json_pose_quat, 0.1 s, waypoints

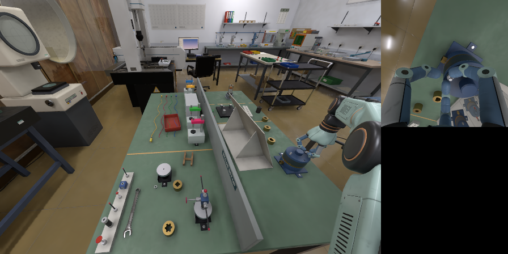R 464 -382 87, 0 0 -100, -5 100 0, 19, tips 0 -16 133, 16 8 133, -13 11 132. Base. Camera 68 206 571, 79 -3 -62, -3 -100 0
{"arm": {"position": [0.464, -0.382, 0.087], "rotation": [0.000, -0.023, 1.000, 0.002], "gripper": 0.019, "thumb": [0.000, -0.016, 0.133], "index": [0.016, 0.008, 0.133], "middle": [-0.013, 0.011, 0.132]}, "base": [0.000, 0.000, 0.000]}

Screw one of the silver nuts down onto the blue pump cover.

{"arm": {"position": [0.460, -0.370, 0.087], "rotation": [0.002, -0.016, 1.000, 0.000], "gripper": 0.017, "thumb": [0.000, -0.017, 0.133], "index": [0.015, 0.009, 0.132], "middle": [-0.014, 0.007, 0.132]}, "base": [0.000, -0.001, 0.000]}
